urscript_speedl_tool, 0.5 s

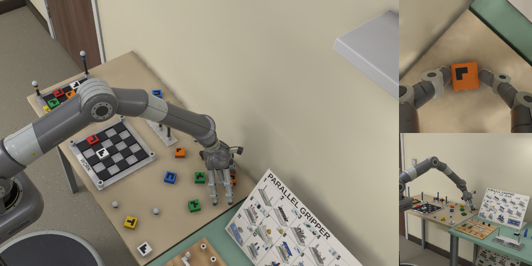R 192 1447 905, 45 88 -15, -25 -4 -97, 36, tips 0 -31 176, 30 121 160, 0 28 178, -30 121 160. Base. Camera 1476, 4 79 61, 100 -5 0

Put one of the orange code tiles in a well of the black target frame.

speedl(in_tool([0.004, 0.005, -0.044, 0.08, 0.01, -0.14]), a=5)
rq_move(219)
set_thumb([0.000, 0.000, 0.000])
set_index([0.000, -0.002, 0.000])
set_middle([0.000, 0.000, 0.000])
set_ring([0.000, -0.004, 0.003])
set_base([0.000, 0.000, 0.000])
